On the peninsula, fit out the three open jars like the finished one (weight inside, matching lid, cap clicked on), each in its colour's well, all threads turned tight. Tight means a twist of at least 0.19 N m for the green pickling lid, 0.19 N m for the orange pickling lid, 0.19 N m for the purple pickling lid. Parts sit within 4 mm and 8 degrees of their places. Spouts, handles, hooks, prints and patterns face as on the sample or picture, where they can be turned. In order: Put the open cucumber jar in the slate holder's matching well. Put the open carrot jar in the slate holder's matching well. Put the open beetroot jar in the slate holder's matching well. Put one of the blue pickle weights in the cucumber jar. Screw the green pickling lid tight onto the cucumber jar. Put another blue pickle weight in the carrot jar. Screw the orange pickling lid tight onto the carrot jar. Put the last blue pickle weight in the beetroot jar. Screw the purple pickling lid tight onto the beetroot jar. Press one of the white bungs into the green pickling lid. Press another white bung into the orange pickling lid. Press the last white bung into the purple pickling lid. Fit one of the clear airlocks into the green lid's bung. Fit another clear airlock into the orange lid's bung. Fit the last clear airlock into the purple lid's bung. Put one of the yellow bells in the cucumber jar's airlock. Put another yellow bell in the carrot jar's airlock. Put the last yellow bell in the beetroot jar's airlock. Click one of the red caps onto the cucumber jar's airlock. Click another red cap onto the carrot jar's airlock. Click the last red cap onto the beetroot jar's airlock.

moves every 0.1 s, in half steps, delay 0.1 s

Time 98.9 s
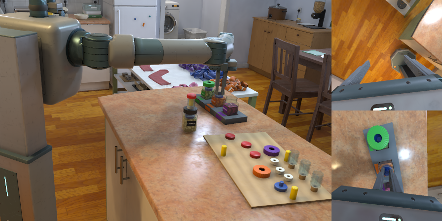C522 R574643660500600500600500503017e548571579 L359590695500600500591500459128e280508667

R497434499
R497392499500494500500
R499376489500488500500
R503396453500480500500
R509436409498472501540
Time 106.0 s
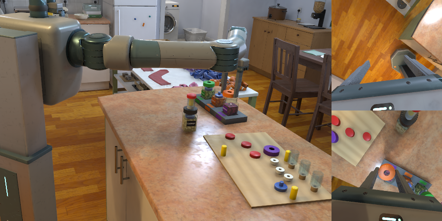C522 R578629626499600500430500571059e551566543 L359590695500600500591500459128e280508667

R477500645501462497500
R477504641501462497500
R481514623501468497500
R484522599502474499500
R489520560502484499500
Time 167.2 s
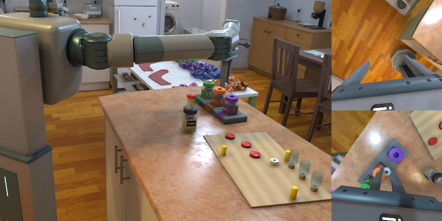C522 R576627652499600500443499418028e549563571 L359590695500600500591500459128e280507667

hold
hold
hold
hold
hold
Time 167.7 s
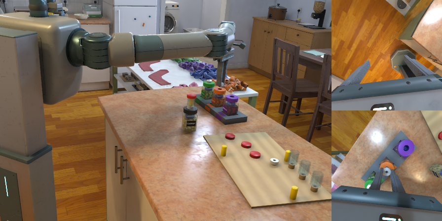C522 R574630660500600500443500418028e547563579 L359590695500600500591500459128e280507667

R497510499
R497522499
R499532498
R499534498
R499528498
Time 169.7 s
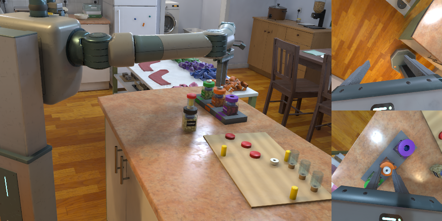C522 R574631660500600500444500417040e547563579 L359590695500600500591500459128e280507667

hold
hold
hold
R496500497
R496506497
R496514497
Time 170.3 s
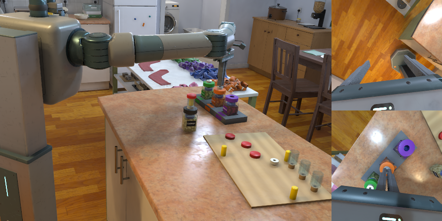C522 R574631660500600500444500417006e547563579 L359590695500600500591500459128e280507667

R499522498
R499526498
R499526498
R499530498
R499534498
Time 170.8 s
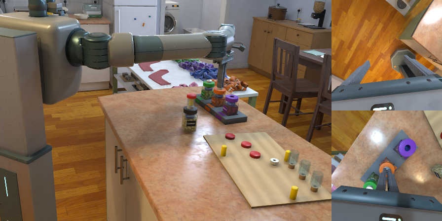C522 R574633660500600500443500418006e547565579 L359590695500600500591500459128e280507667

R499538498
hold
hold
hold
R499518498
R500496496
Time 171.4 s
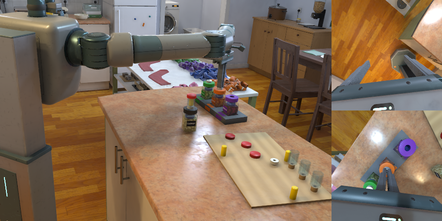C522 R574633660500600500443500418006e547565580 L358590695500600500591500459128e280507668

R502472490
R504450478
R513444439
R521456398
R530480367
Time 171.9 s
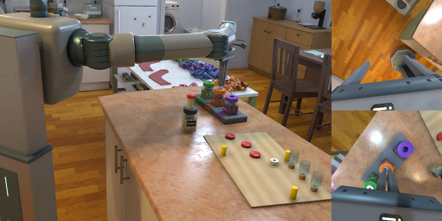C522 R575628658500600500444500417006e548563576 L359590696500600500591500459128e280507667

R534496358500502500538
R536508357
R537514359
R535518360500502500500
R534518358500502500500
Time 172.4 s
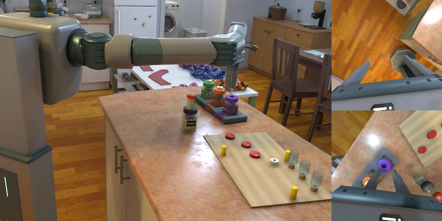C522 R582627630500600500443500418044e551564550 L359590695500600500591500459128e280507667

R533520356
R534520358500502500500
R534522358
R535524360498502501500
R535526360498502501500
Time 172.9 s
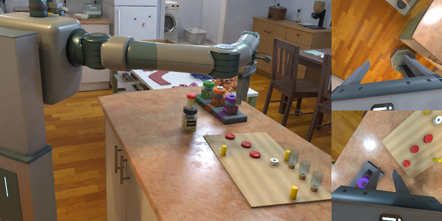C522 R589631602500600501442501419044e549567526 L359590695500600500591500459128e280507667

R535526360
R534528358500502500500
R532530359500502500500e468512417
R533530361e466516423 Le501504502
R533532361
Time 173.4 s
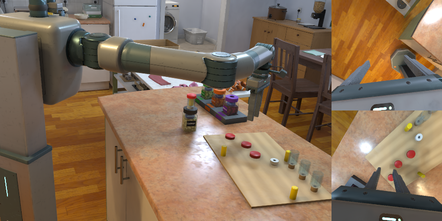C522 R596637573500600500441500419044e543569507 L359590695500600500591500459128e280507667

R534534362499502498500
R534538362
R532542363499504498500
R532546368e474508459
R525550385e482508471
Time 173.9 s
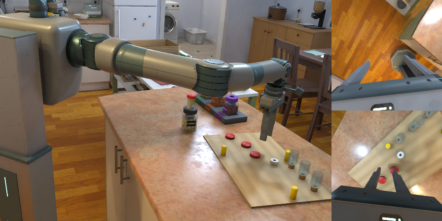C522 R603645545500600500440500420044e536572494 L359590695500600500591500459128e280508667

R521550410e488508481
R511536444e496506493
hold
hold
R498498496
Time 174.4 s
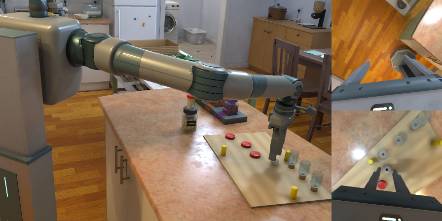C522 R607654529500600500439500421044e533573489 L359590695500600500591500459128e280507668

hold
hold
R497510499
R498522501
R498526501
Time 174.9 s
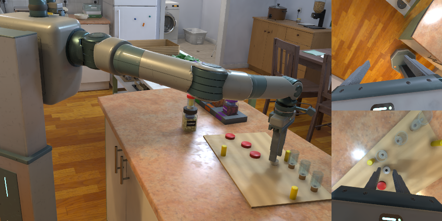C522 R607655528500600500439500421044e533573489 L359590695500600500591500459128e280507668

R498522501
R497514499
hold
hold
R496498497500500500460
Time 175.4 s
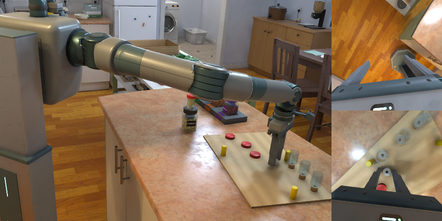C522 R608659529500600500439500421044e534573490 L359590695500600500591500459128e280507668

R496496497500500500460
R499496498500500500470
hold
R498494501
R495474512
R490450528
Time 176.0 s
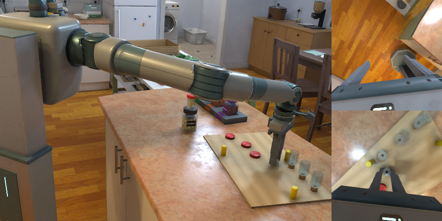C522 R608659528500600500439500421029e534573490 L359590695500600500591500459128e280507668

R483432558
R478426586
R472428610e520498534
R471434621
R468442628
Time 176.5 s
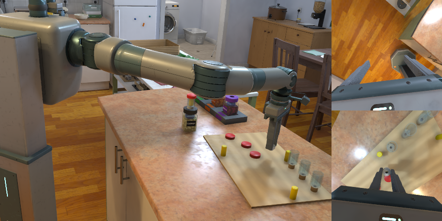C522 R605648540500600500439500421029e535572492 L359590695500600500591500459128e280507668

R468448628500502500500
R467452630
R465456631
R466458633
R466462633501502502500
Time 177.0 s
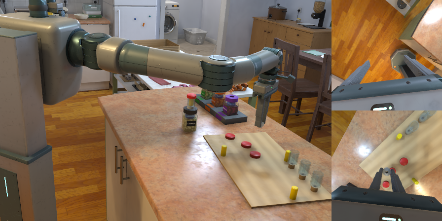C522 R599637567501600500439500421029e541570504 L359590695500600500591500459128e280507668

R467464635
R465468636
R465470636
R465472636e522480606
R465474636e519480610
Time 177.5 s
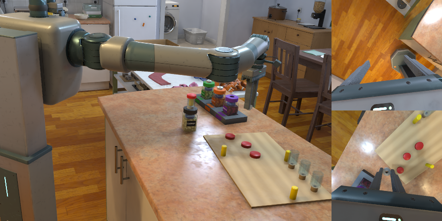C522 R593631594500600500438500422029e548568523 L359590695500600500591500459128e280507667

R466478638e515480614
R466484638e509484617
R466492633502502499500e506486619
R468504616
R474514593
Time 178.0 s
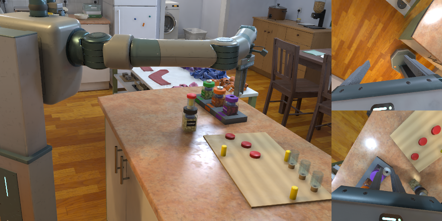C522 R587628622499600500438499422029e551564545 L359590695500600500591500459128e280507667

R484514556
R492510527
hold
hold
hold
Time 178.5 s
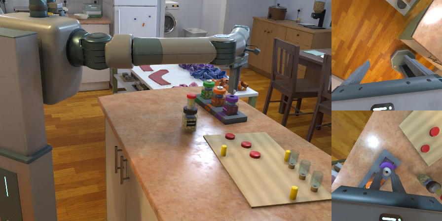C522 R584630635500600500437500422029e551564556 L359590695500600500591500459128e280507667

hold
hold
R497508499
R497520499
R497532499
